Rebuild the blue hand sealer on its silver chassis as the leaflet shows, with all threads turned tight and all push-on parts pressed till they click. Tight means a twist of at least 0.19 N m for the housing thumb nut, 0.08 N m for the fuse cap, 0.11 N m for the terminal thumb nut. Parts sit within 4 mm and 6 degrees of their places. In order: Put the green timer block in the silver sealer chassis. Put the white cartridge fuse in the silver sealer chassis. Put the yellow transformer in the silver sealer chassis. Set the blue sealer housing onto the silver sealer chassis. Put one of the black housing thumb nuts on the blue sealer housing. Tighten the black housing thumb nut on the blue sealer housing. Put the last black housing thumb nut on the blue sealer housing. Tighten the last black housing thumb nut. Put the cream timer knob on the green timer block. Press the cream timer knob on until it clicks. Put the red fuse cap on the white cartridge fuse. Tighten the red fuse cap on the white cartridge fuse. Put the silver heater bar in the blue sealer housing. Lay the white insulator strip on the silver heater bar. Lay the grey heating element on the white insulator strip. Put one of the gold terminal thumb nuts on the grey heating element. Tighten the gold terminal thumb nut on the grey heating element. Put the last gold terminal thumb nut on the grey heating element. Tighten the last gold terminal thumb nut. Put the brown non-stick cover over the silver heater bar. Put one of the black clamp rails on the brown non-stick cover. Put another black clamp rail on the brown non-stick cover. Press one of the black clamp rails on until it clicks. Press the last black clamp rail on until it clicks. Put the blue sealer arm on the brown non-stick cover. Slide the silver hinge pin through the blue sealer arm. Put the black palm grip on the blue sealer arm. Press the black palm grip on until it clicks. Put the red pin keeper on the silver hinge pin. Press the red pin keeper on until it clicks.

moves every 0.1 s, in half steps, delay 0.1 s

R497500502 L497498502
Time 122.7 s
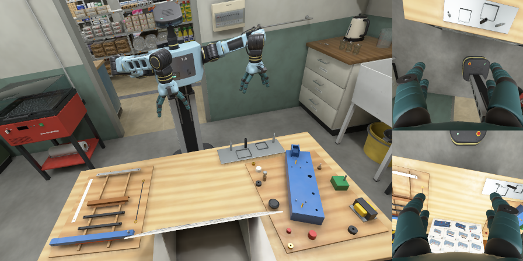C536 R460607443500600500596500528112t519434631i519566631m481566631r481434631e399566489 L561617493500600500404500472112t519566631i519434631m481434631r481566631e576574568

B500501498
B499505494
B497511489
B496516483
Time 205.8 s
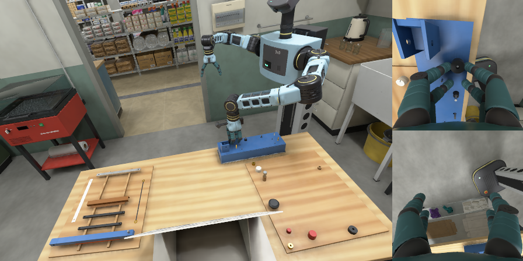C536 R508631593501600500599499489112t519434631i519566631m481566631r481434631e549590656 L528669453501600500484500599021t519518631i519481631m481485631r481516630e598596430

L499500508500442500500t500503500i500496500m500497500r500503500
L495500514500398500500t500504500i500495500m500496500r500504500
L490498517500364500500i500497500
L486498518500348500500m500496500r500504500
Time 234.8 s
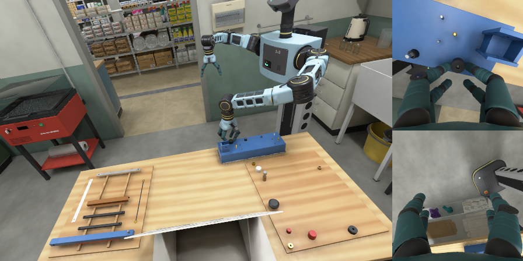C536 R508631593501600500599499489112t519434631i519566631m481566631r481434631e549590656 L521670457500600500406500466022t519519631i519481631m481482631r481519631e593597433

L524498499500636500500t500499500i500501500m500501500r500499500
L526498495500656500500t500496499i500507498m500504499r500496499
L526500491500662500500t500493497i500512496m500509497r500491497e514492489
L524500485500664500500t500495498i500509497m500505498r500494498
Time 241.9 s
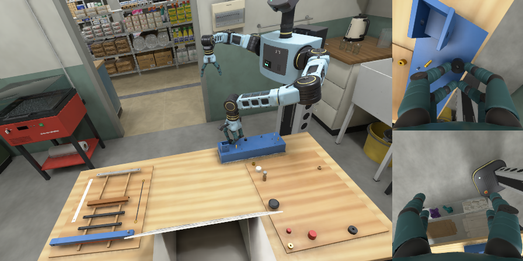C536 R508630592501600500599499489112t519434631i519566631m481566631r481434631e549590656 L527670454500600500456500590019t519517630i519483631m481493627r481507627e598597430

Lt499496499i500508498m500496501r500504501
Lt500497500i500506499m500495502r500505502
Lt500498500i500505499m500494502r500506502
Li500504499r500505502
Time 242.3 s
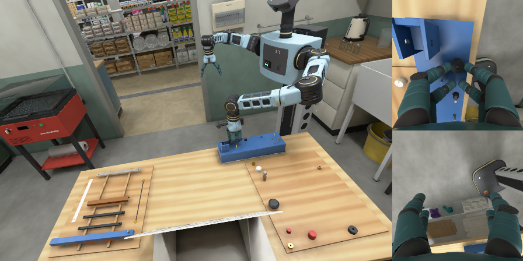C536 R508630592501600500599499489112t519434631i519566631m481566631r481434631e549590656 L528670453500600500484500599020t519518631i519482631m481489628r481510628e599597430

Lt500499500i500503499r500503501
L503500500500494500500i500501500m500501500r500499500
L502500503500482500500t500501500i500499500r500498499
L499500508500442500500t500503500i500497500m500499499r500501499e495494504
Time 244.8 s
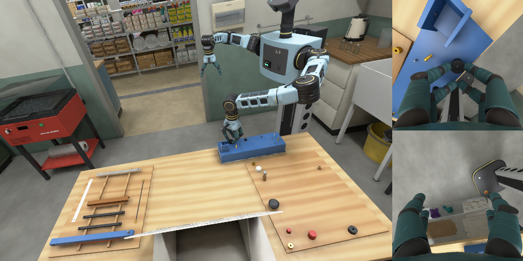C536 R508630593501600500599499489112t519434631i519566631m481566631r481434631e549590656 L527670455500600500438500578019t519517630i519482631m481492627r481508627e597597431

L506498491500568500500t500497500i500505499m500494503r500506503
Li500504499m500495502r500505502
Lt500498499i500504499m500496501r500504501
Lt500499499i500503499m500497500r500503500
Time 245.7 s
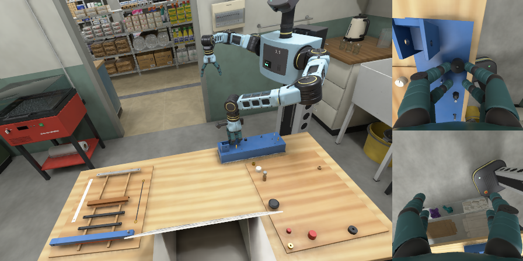C536 R508630592501600500599499489112t519434631i519566631m481566631r481434631e549590656 L528670453501600500484500599021t519518631i519481631m481484630r481516630e598597430

L495500514501400502500t500505500i500495500m500495500r500505500e488500507
L490500517501366502500i500496500m500494500e484500509
L486500518500350500500t500502500i500498500r500504501e480500513
L484500515500344500500m500497501r500503501e480500513
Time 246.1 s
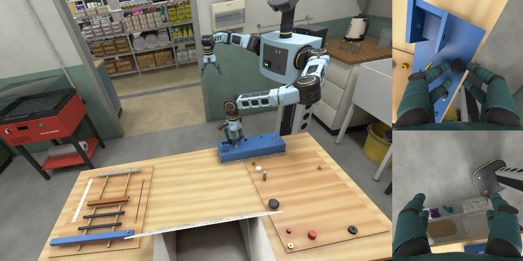C536 R508630593501600500599499489112t519434631i519566631m481566631r481434631e549590656 L527670454500600500445500583030t519523631i519477632m481481630r481519630e597597430

L481498512500350500500
L486498508500388500500
L494498505500434500500r500501500
hold
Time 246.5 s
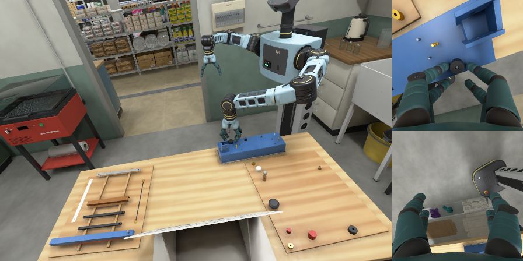C536 R508631593501600500599499489112t519434631i519566631m481566631r481434631e549590656 L524670457500600501402500520031t519523631i519477632m481478631r481522631e595597432

hold
hold
hold
Lt500495500i500505500m500504500r500496500
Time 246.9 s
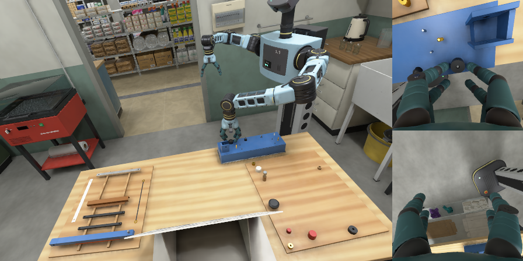C536 R508630593501600500599499489112t519434631i519566631m481566631r481434631e549590656 L523670457500600501400500508031t519523631i519477632m481478631r481522631e594597432

L503500498498510501500t500496499i500507498m500506498r500495499
L510500497498550501500t500496500i500504500m500504500r500496500
L518500494498598501500t500496499i500506498m500506499r500495499
L522498489498636501500t500493498i500512496m500510497r500490497
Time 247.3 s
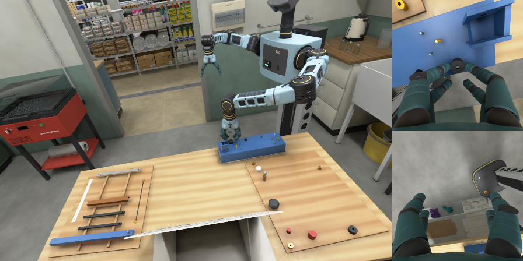C536 R508631593501600500599499489112t519434631i519566631m481566631r481434631e549590656 L524670457500600500402500520023t519519631i519480631m481482631r481518631e594597432

L524498485500656500500t500490496i500517493m500515494r500485494
L520498480500662500500t500492497i500513495m500510496r500490496
L516498478500656500500t500493498i500511497m500504499r500496499e516496491
L510498483500616500500t500495499i500508498m500497502r500503502e511494494
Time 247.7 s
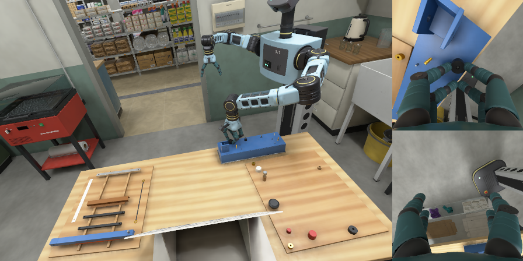C536 R508631593501600500599499489112t519434631i519566631m481566631r481434631e549590656 L527670454500600500447500585019t519517630i519483630m481494627r481507627e597597430

L507498490500568500500t500496499i500506498m500495502r500505502
Lt500497500i500505499m500495502r500506502
Lt499498500i500504499m500495502r500505502
Li500503499m500496501r500504501
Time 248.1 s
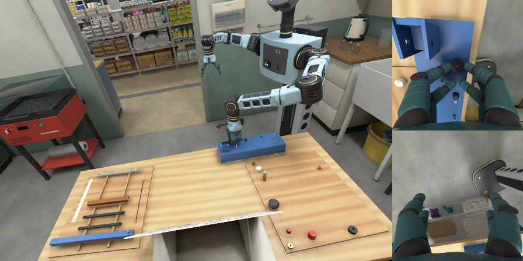C536 R508630593501600500599499489112t519434631i519566631m481566631r481434631e549590656 L528670453500600500484500599020t519518631i519482631m481489629r481512629e599596430

Li500502499m500496501r500503501
Lt500499500i500502500m500498501
L503500500500494500500i500501500m500501500r500499500
L501500502500482500500t500501500i500499500m500501500r500499500
L499500508500450500500t500503500i500497500m500499500r500502500
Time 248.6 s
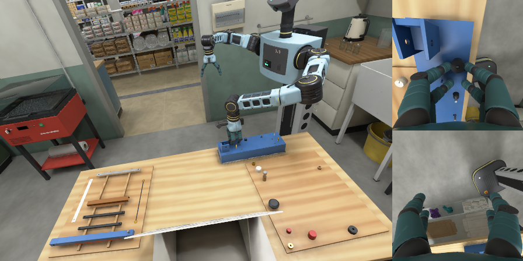C536 R508631593501600500599499489112t519434631i519566631m481566631r481434631e549590656 L528670453500600500484500599021t519519631i519482631m481486630r481515630e599596430

L497500512500414500500t500505500i500495500m500496500r500504500
L492498516500384500500i500496500
L490498517500370500500t500502500i500498500m500494500r500505500
L486498515500366500500r500504501
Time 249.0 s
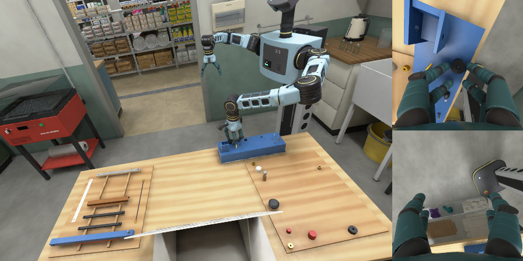C536 R508631593501600500599499489112t519434631i519566631m481566631r481434631e549590656 L527670454500600500450500586029t519523632i519478631m481483630r481517630e598597430

L485500514498364501500m500496501r500504501e480498513
L482500509498364501500m500497501
L481500504498364501500t500499500
L480498500500364500500
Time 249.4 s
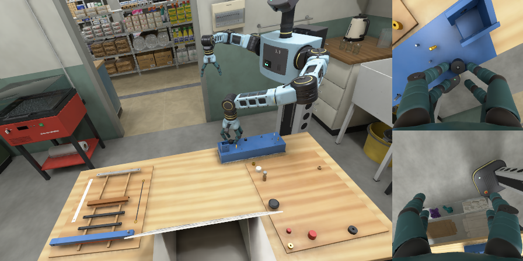C536 R508631593501600500599499489112t519434631i519566631m481566631r481434631e549590656 L525670456500600500405500531030t519523632i519477631m481479631r481522631e595597432

L482498499501372502500
L488498497501404502500
hold
L500500500
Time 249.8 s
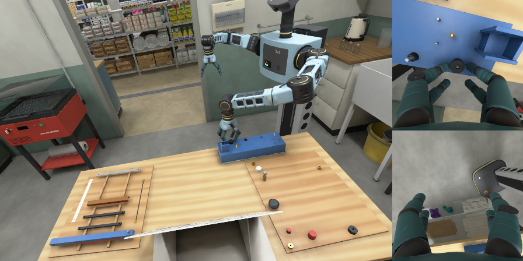C536 R508631593501600500599499489112t519434631i519566631m481566631r481434631e549590656 L521670456500600500407500464029t519522631i519477631m481478631r481522631e593597434

hold
L503500500
hold
Lt500494500i500506500m500505500r500495500
hold
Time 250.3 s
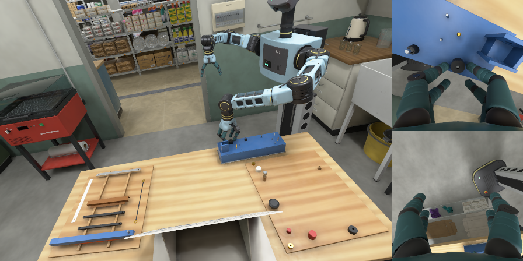C536 R508631593501600500599499489112t519434631i519566631m481566631r481434631e549590656 L521670456500600500411500455029t519522631i519477631m481478631r481522631e592597434

Lt500494500m500505500r500495500
Lt500499499i500501500m500505500r500495500
Lm500505500r500495500
Lm500505500r500495500
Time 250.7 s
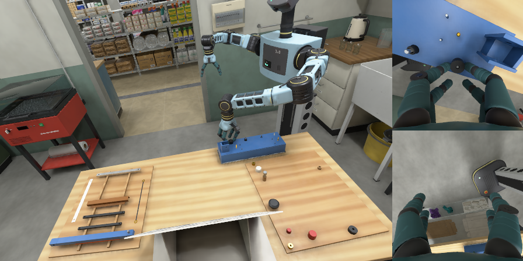C536 R508631593501600500599499489112t519434631i519566631m481566631r481434631e549590656 L521670456500600500411500455022t519519632i519480632m481483631r481517631e592597434

Lm500505500r500495500
Lt500499500m500505500r500495500
Lm500505500r500495500
Lm500505500r500495500
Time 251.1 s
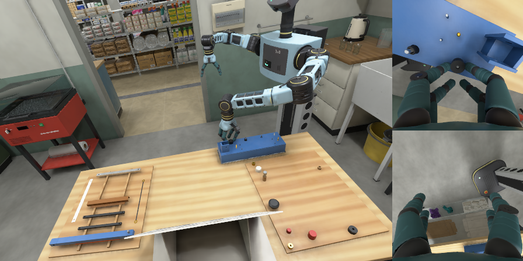C536 R508631593501600500599499489112t519434631i519566631m481566631r481434631e549590656 L521670456500600500411500455023t519519631i519481632m481489631r481511631e592597434

Lm500505500r500495500
Lt500493498i500510497m500508497r500493497
Lt500482493i500527488m500523486r500478487
Lt500473486i500539476m500534473r500466473
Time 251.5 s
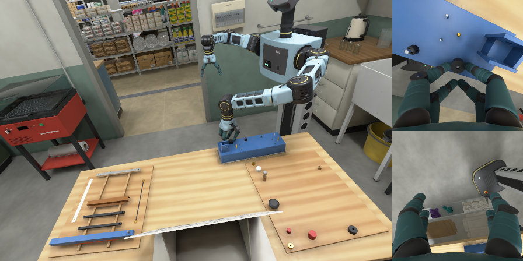C536 R508631593501600500599499489112t519434631i519566631m481566631r481434631e549590656 L521670456500600500411500455022t519519631i519481632m481493632r481507631e592597434

L503498500500504500500t500472485i500541473m500536470r500464471
L506498501500524500500t500472485i500541472r500464471
L510498503500546500500r500465471
L512498503498564501500
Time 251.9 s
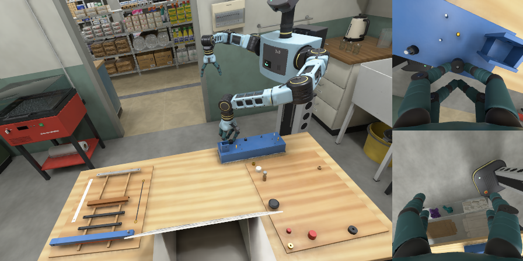C536 R508631593501600500599499489112t519434631i519566631m481566631r481434631e549590656 L521670456500600500409500458018t518516630i519483631m481495630r481505630e592598434

L514498502498570501500
L511498502500554500500
L507498500500532500500
hold
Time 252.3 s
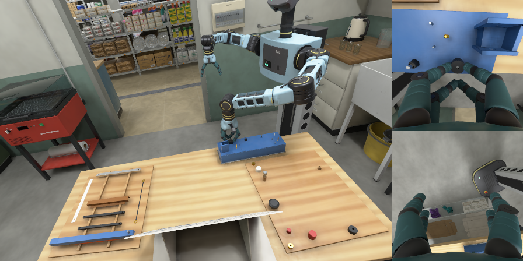C536 R508631593501600500599499489112t519434631i519566631m481566631r481434631e549590656 L522670457500600500401500490017t519516630i519483631m481495630r481505630e594598433

hold
hold
hold
L507498500500522500500
L510498500500542500500
